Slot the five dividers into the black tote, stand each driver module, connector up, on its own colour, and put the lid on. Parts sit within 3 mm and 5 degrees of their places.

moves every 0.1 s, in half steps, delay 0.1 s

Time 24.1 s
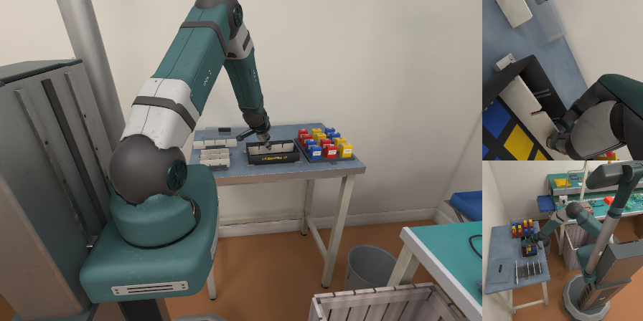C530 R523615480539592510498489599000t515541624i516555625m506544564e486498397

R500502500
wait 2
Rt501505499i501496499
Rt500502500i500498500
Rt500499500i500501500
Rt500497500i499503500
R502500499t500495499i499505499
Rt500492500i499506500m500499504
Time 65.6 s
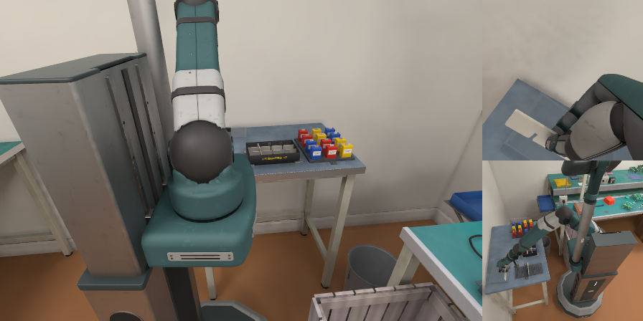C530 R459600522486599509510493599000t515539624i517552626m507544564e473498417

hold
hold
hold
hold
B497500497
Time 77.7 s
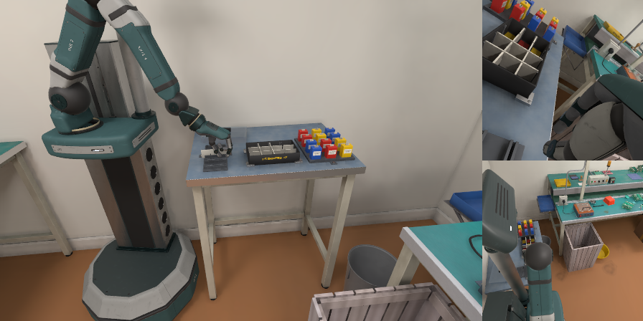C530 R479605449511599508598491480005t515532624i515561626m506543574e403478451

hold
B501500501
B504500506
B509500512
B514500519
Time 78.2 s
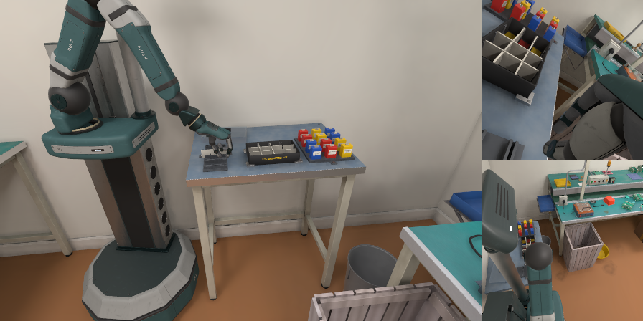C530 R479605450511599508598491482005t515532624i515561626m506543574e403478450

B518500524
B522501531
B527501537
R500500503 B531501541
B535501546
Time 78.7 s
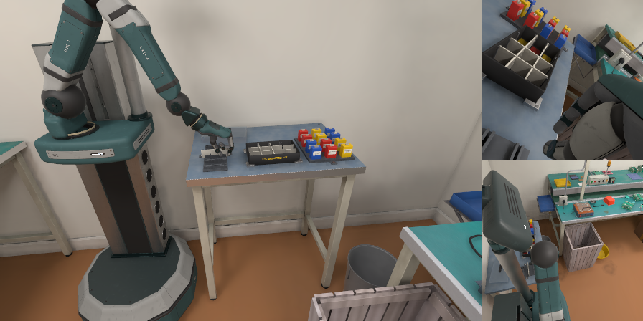C530 R480605452510599509599491493005t515532624i515561626m506543574e404478443

B539502554
B542502560
B545503563
B548503567
B552503570
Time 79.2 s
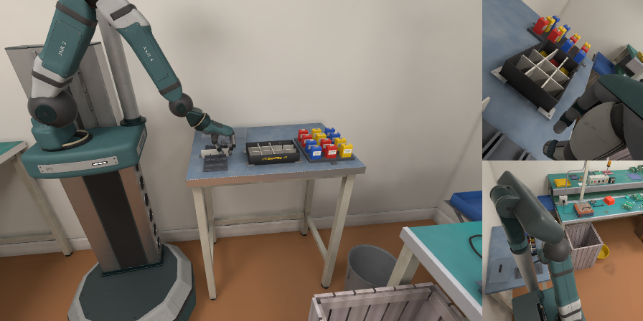C530 R481605456508599511599491514005t515532624i515561626m506543574e410478431

B554504574
B556504579
B557504580
B559505581
B561505584
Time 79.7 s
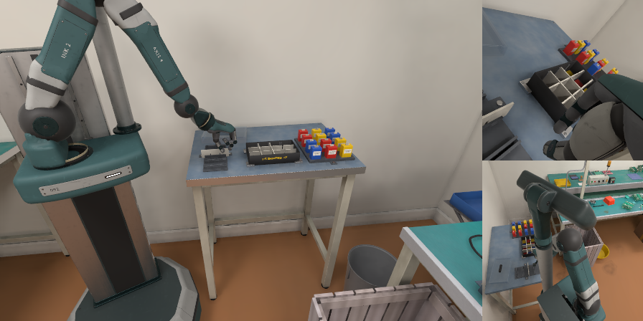C530 R481605462504599512590491542005t515532624i515561626m506543574e420478417

B561505584
B561505584
B561505585
B561505584
B560505583
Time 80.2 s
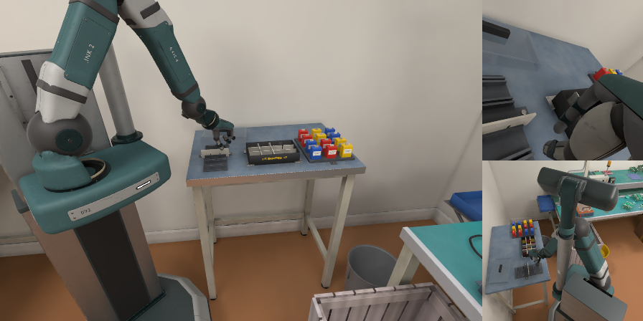C530 R479605468500599513572491568005t515532624i515561626m506543574e435478406

R498500501 B560505582
B558505580
B557505578
B554505574
B552504570
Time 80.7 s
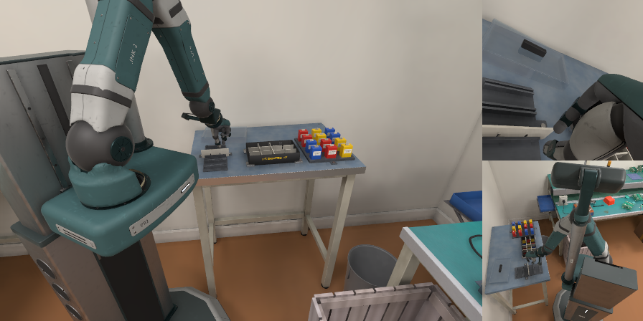C530 R475605473496599513548491587005t515532624i515561626m506543574e452478401

B549504566
B546504563
B543503558
B540503551
B536503547
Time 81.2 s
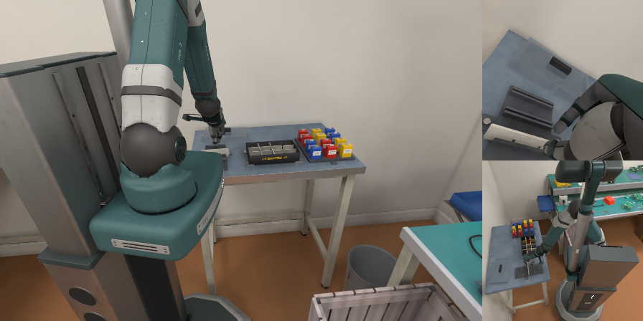C530 R471605476493599511525491596005t515532624i515561626m506543574e466478400

R500500500 B532502541
B527502533
B523502527
R500498500 B519501522
B515501516
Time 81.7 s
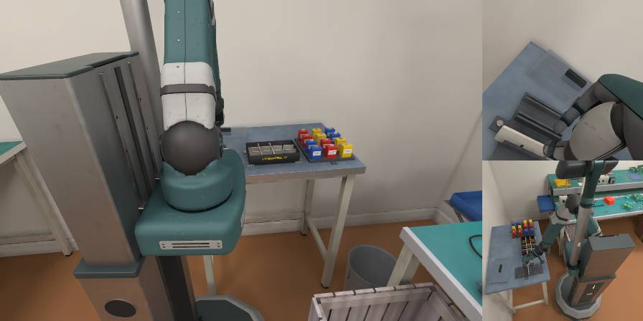C530 R468605478491599510509491599005t515532624i515561626m506543574e474478402

R503500500 B510501511
B505501506
hold
hold
hold
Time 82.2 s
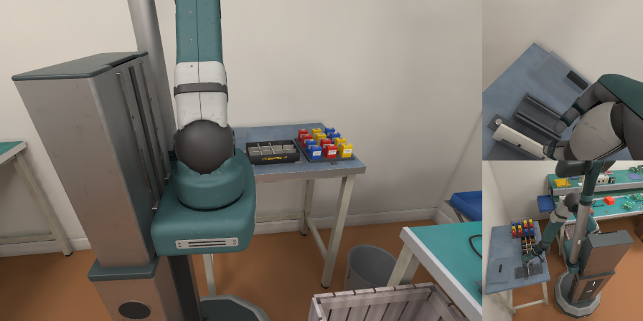C530 R469605478491599510508491599005t515532624i515561626m506543574e477478402

hold
hold
hold
hold
hold
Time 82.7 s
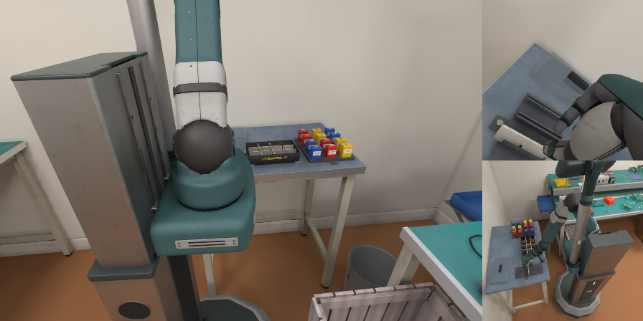C530 R469605478491599510507491599005t515532624i515561626m506543574e476478402

R500526500 B500500500
R498550501500502503500
R497550502
R498534501
R502516499
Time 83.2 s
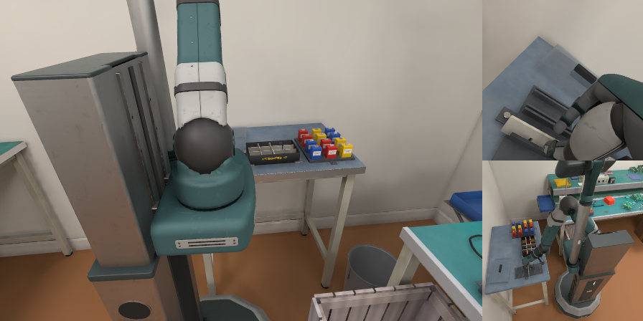C530 R468614478490599509508492599005t515532624i515561626m506543574e476484410

R502506499
hold
Rt500504500i501495500
hold
Rt500504500i501495500
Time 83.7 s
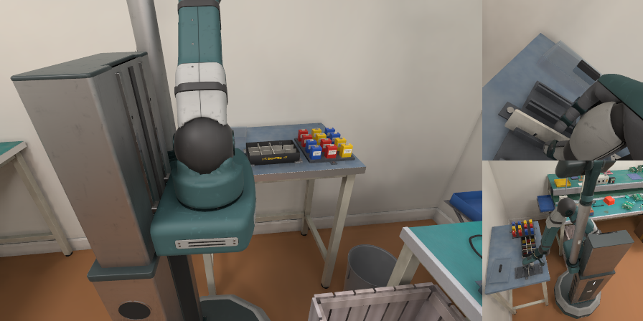C530 R468615478490599510508491599000t515535624i516557626m506543574e476484411

Rt500504500i500494500
Rt500504500i500495500
Rt500504500i501495499
Rt500501500
Rt500505498i501493498m500500498
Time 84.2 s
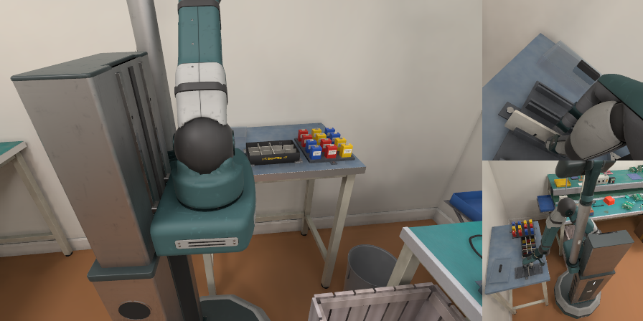C530 R468615478490599510509491599000t515538625i517553626m506543574e476484411

Rt501507497i501492497m500500497
Ri501492497m500500497
R500498500t501507498m500500497
R500494500m500500497
R500490500m500500497
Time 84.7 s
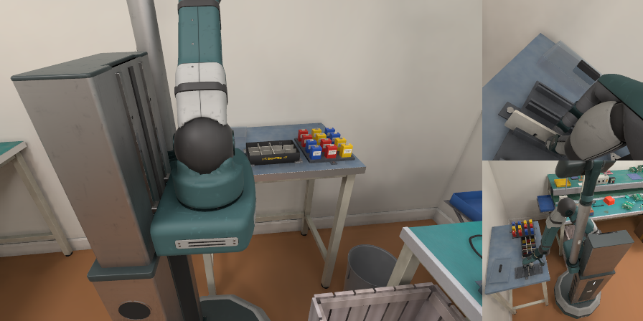C530 R468615478490599510508491599000t515538624i517552625m506544570e476484410

R500488500
R500484500m500500497
R500464500
R498444504
R489440526500498500500i501493498m500501498
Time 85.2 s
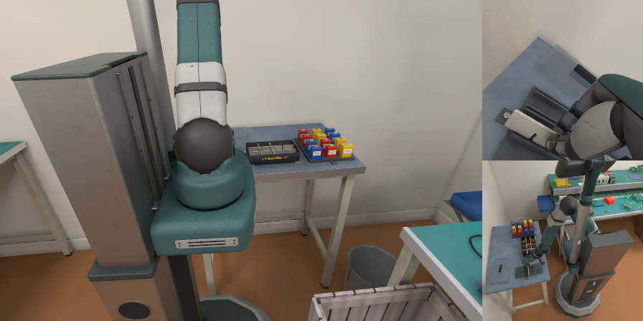C530 R468607478490599510508491599000t515538624i517552626m506544566e476479404

R476450555
R465472581500496503500
R461490594500496503500
R459498598500496503500
R459498598
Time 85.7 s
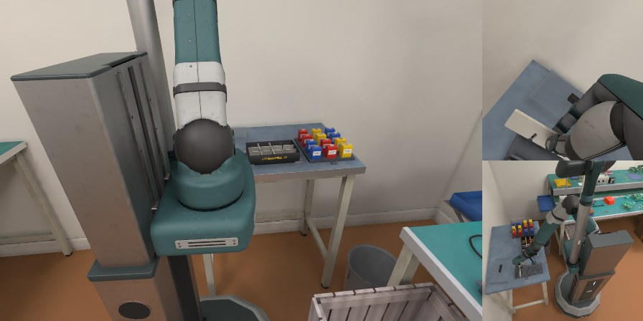C530 R460600499488599508505492600000t515539624i516552626m506545564e473483409

R459498598502498503500
R457498600502498503500
R457500600502498503500
R462500593502500503500
R476500558
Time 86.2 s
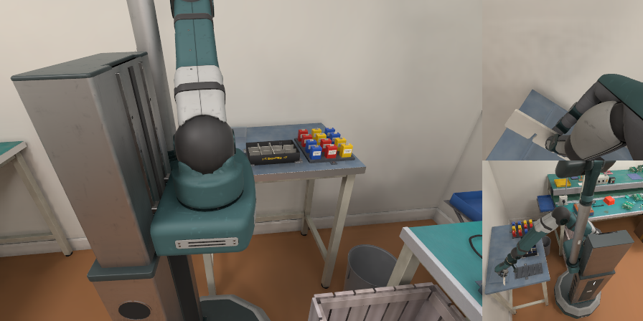C530 R450600523486599508504492600000t515539624i516552626m506545564e469497423

R490500520501500502500
R498498501
hold
hold
B497500497
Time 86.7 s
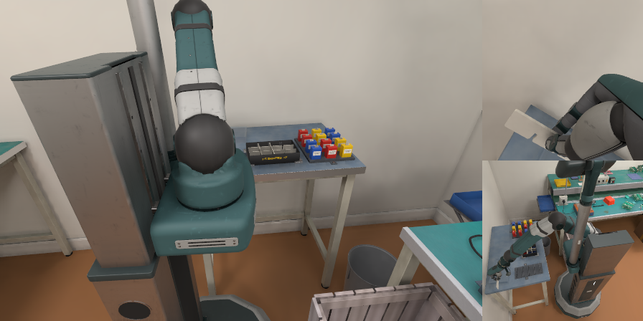C530 R447600528485599508504492600000t515539624i516552626m506545564e468499424

B493500491
B488500484
B483500478
R502500499 B477501472
B472501466
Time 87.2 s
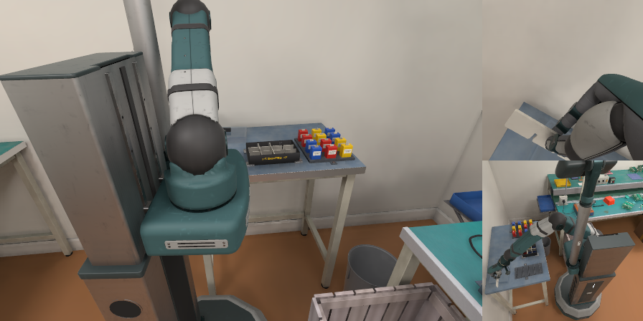C530 R453600529486598510511492599000t515539624i516552626m506545564e466499423

B468501461
R500498500 B464501455
B460502448
R502500499 B455502442
B452502438
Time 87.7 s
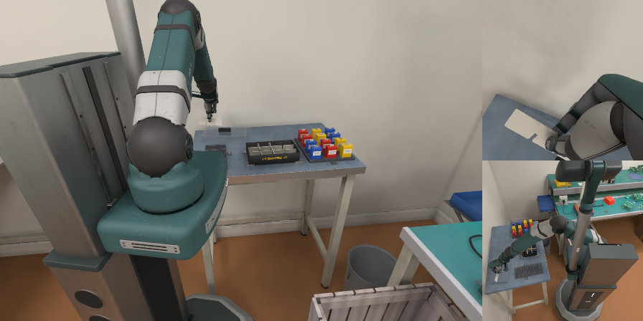C530 R463600529487598512527492596000t515539624i516552626m506545564e458499423

R500500500 B448503432
B446504427
R503500500 B443504424
R500500500500500500500 B441504423
R500500500 B439505420
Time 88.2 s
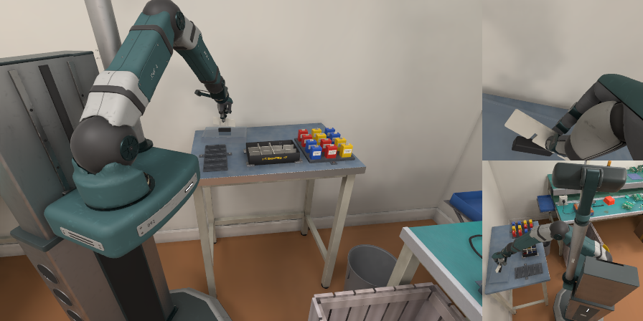C530 R480600526491598515551492585000t515539624i516552626m506545564e447499426

B437505417
B436505417
B436505416
B436505415
B435506415
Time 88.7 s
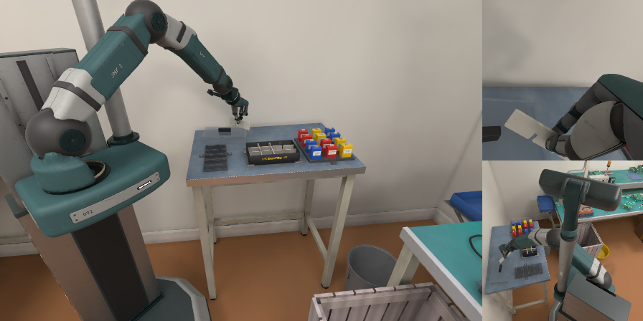C530 R498600517496599517575492565000t515539624i516552626m506545564e435499432

B436505416
B437505419
Rt502508498 B439505420
B441505422
B443505426
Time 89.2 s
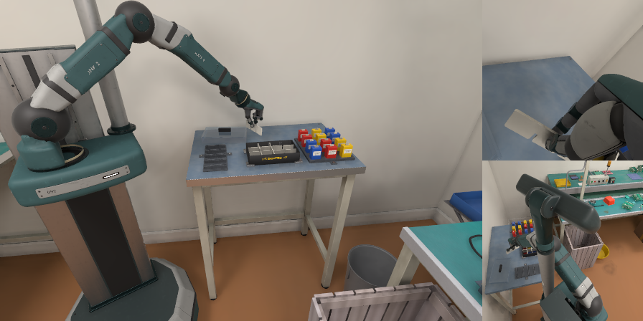C530 R514600501502599517593492536000t516539624i516552626m506545564e426499441

B445505430
B448504434
B452504440
B456503444
R500500500 B459503450
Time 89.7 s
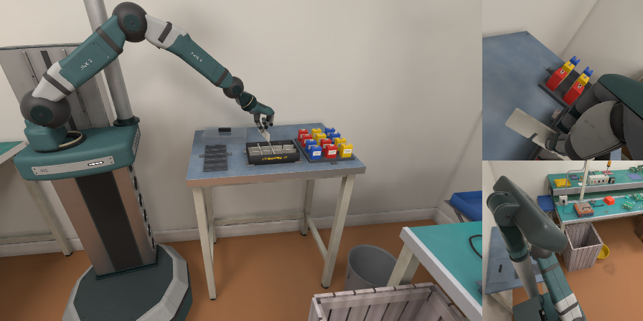C530 R521600487506599516599492513000t516539624i516552626m506545564e422499450

B463502456
B468502462
B473502469
B477501475
R498500501 B482501483
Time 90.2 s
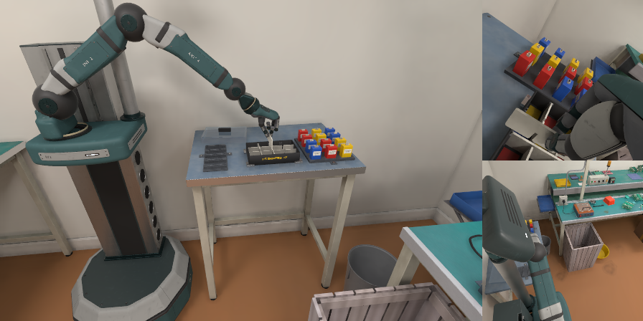C530 R524600477509598515600492497000t516539624i516552626m506545564e420499456

R498498504 B488501488
R500498500 B493501492
hold
hold
hold
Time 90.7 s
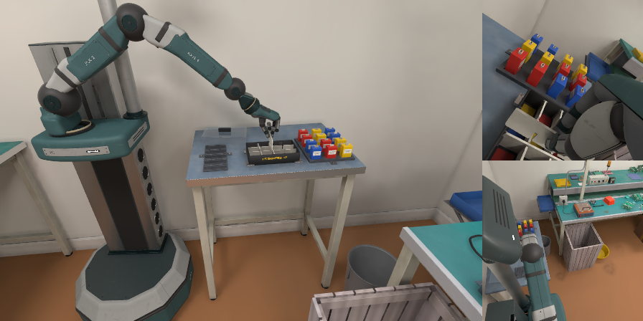C530 R524600477509598515599492494000t516539624i516552626m506545564e420499459

R504500499 B500500500
R527506500497498500500
R552514499496496501500
R565518496496496501500
R562516496497498500500
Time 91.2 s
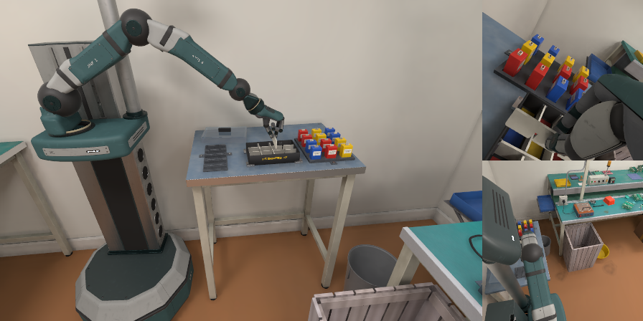C530 R534602477508599512600493496000t516539624i516552626m506545564e425507459

R539508498499498498500
R513504500
R500508500
R499516498
hold
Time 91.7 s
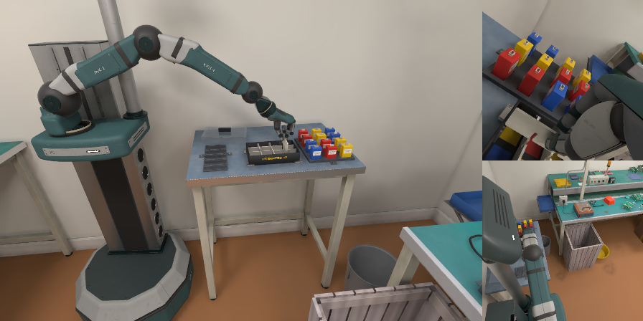C530 R539605476508599512600492497000t516539624i516552626m506545564e428514459

R500504500
R497500500500500500500
hold
hold
R500500500
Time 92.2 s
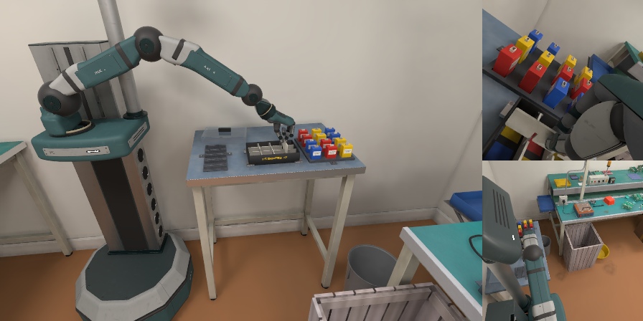C530 R539606476508599512600492497000t516539624i516552626m506545564e428514459

R500502500499498498500
R498506501
R498510501
R500510500
R500508500
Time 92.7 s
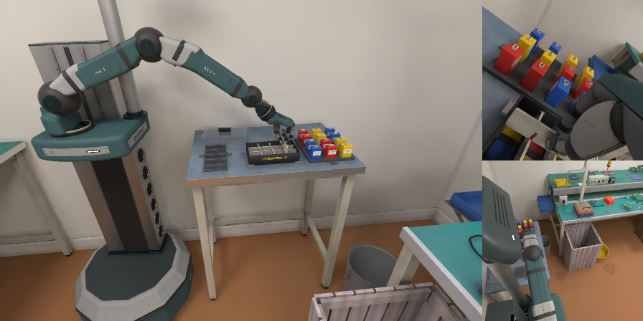C530 R539608476509599511600491498000t516539624i516552626m506545564e429515459

hold
hold
hold
R500512500
R500524500
R500528500
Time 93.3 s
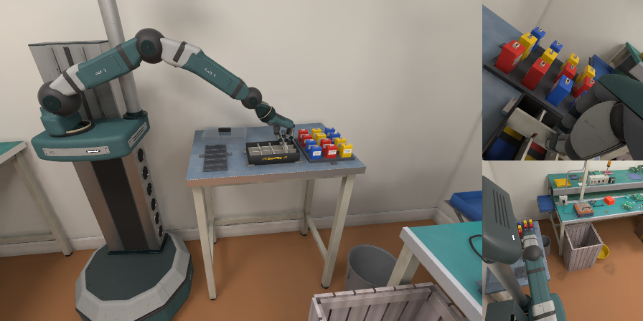C530 R539611476509599511600491498000t516539624i516552626m506545564e430516459

R500526500
R500518500
R500512500
hold
hold
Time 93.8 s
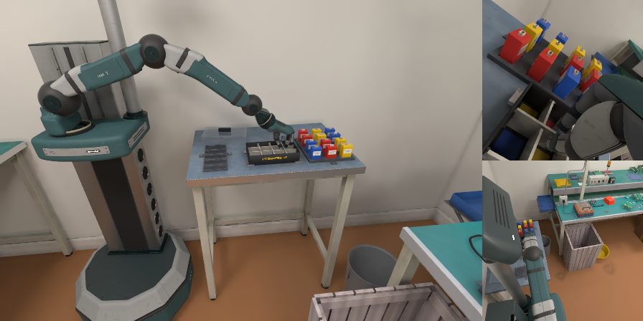C530 R539615476509599511600491498000t516539624i516552626m506545564e431519459

hold
Rt500506498i501495498
Rt500502499i500498499
Rt500499500i500501500
Rt500497500i499503500
Rt500495500i499505500
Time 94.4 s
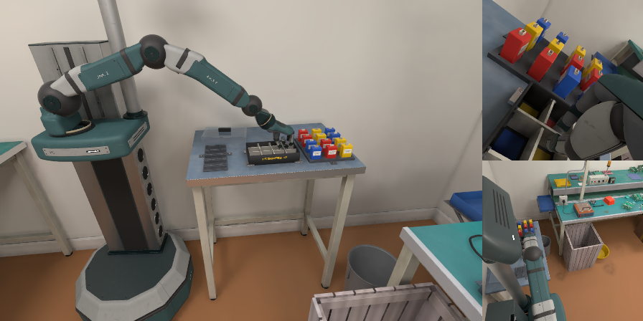C530 R539615476509599511600491498000t515537624i516554626m506545564e431519459

Rt500492500i499509499m500500502
Rt500496500i499506500m500497505
Rt500499500m500498505
Rm500500503
R499496498m500500502
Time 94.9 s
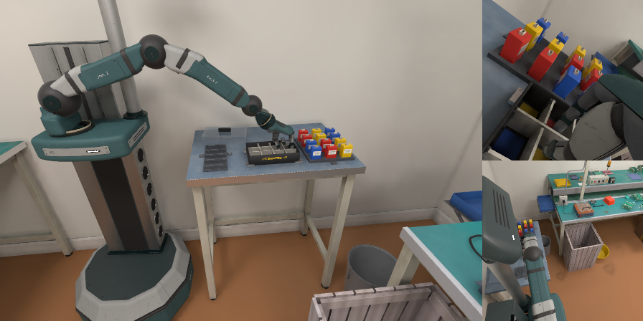C530 R539615476509599511600491498005t515532624i515562626m506542569e431519459

R499488498t500495500i500505500m500500502
R499450498t500488500i500512500m500499503
R497416492m500500502
R484426462496500501500m500500502
R469460426490500500500m500501502
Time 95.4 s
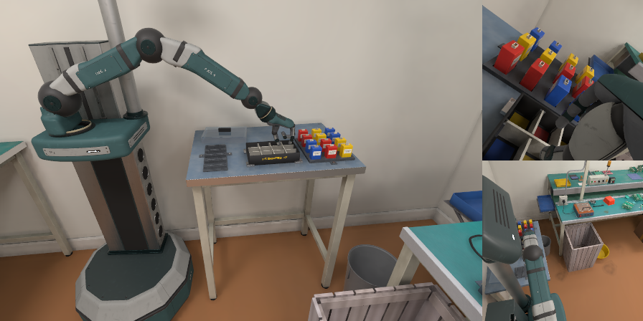C530 R537602473509599510600491498021t515522624i515573626m506542573e427510457

R462486406487500500500
R459494401487500500500
R459498398487502500500
R459500396487502502500
R458500397487502502500
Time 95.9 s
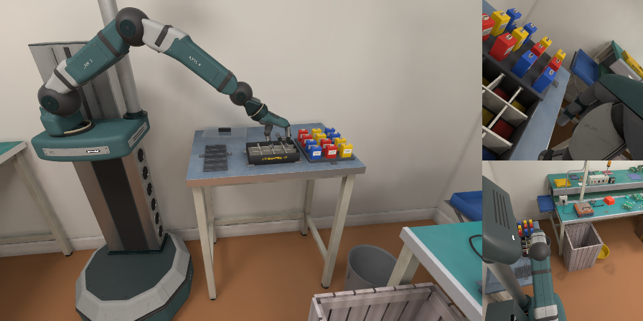C530 R528600449510599499599490498023t515521624i515574626m506543574e421500447

R458500397487502502500
R459498396487502502500
R459500396487504502500
R459500396487504502500
R459500396487504502500
